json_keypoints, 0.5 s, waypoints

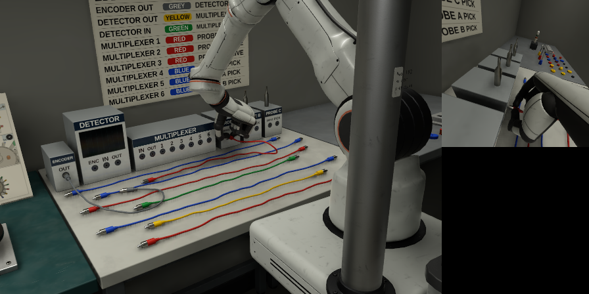R 762 -109 40, 37 -1 -93, -2 -100 0, 0, tips 23 52 154, 27 78 157, 10 64 89, -14 61 79, -31 59 72. Base. Camera -376 525 482, 83 -44 -34, -48 -88 -4
{"arm": {"points": [718.0, -108.0, 151.5, 762.1, -98.8, 39.8, 761.8, -118.8, 39.9], "thumb": [23.2, 51.6, 154.2], "index": [26.5, 77.6, 157.4], "middle": [9.5, 63.9, 88.8], "ring": [-14.3, 61.1, 79.4], "little": [-31.0, 59.1, 72.2]}, "base": [0.0, 0.0, 0.000]}

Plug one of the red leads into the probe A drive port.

{"arm": {"points": [729.2, -105.9, 152.9, 773.4, -96.6, 41.2, 773.2, -116.6, 41.3], "thumb": [27.8, 69.1, 145.2], "index": [30.0, 58.5, 145.5], "middle": [9.4, 64.1, 89.6], "ring": [-15.0, 60.6, 79.6], "little": [-30.3, 59.1, 71.6]}, "base": [0.1, 0.1, 0.000]}
